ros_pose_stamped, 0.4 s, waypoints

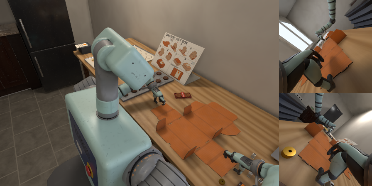R 471 -245 28, 4 34 -94, 8 93 35, 31, tips 13 10 91, 13 69 91, 5 37 63. L 474 242 28, 3 -34 -94, -7 94 -35, 30, tips 13 -10 91, 13 -69 91, 5 -37 63. Base. Camera -104 -369 757, 45 66 -61, 82 -57 0
right_pose: {position: {x: 0.4711, y: -0.2450, z: 0.0280}, orientation: {x: 0.041, y: 0.983, z: 0.176, w: 0.012}}
right_gripper: {position: 0.0307}
right_thumb: {thumb_x: 0.0129, thumb_y: 0.0097, thumb_z: 0.0908}
right_index: {index_x: 0.0128, index_y: 0.0690, index_z: 0.0914}
right_middle: {middle_x: 0.0050, middle_y: 0.0369, middle_z: 0.0626}
left_pose: {position: {x: 0.4739, y: 0.2421, z: 0.0277}, orientation: {x: -0.038, y: 0.984, z: -0.176, w: 0.010}}
left_gripper: {position: 0.0301}
left_thumb: {thumb_x: 0.0129, thumb_y: -0.0101, thumb_z: 0.0906}
left_index: {index_x: 0.0128, index_y: -0.0688, index_z: 0.0912}
left_middle: {middle_x: 0.0049, middle_y: -0.0368, middle_z: 0.0625}
base: {forward: 0.0000, left: 0.0000, turn_left: 0.000}

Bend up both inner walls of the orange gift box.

right_pose: {position: {x: 0.4709, y: -0.2374, z: 0.0088}, orientation: {x: 0.046, y: 0.983, z: 0.176, w: 0.012}}
right_gripper: {position: 0.0306}
right_thumb: {thumb_x: 0.0125, thumb_y: 0.0104, thumb_z: 0.0907}
right_index: {index_x: 0.0125, index_y: 0.0693, index_z: 0.0913}
right_middle: {middle_x: 0.0050, middle_y: 0.0369, middle_z: 0.0625}
left_pose: {position: {x: 0.4748, y: 0.2357, z: 0.0083}, orientation: {x: -0.034, y: 0.984, z: -0.176, w: 0.008}}
left_gripper: {position: 0.0303}
left_thumb: {thumb_x: 0.0133, thumb_y: -0.0088, thumb_z: 0.0900}
left_index: {index_x: 0.0128, index_y: -0.0689, index_z: 0.0912}
left_middle: {middle_x: 0.0049, middle_y: -0.0368, middle_z: 0.0624}
